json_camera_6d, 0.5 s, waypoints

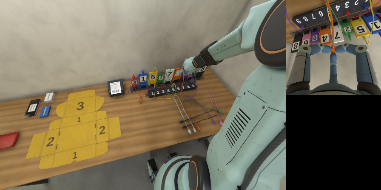R 257 -153 696, -12 7 99, -83 -56 -6, 12, tips 0 -14 133, 12 7 133, -12 7 131. Base. Camera 1509, 0 -58 -82
{"arm": {"position": [0.257, -0.153, 0.696], "rotation": [-0.551, 0.825, -0.124, -0.826, -0.561, -0.061], "gripper": 0.012, "thumb": [0.000, -0.014, 0.133], "index": [0.012, 0.007, 0.133], "middle": [-0.012, 0.007, 0.131]}, "base": [0.000, 0.000, 0.000]}

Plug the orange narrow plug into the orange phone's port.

{"arm": {"position": [0.241, -0.184, 0.701], "rotation": [-0.321, 0.946, -0.050, -0.936, -0.324, -0.134], "gripper": 0.007, "thumb": [0.000, -0.011, 0.131], "index": [0.010, 0.004, 0.132], "middle": [-0.012, 0.007, 0.132]}, "base": [0.000, 0.000, 0.000]}
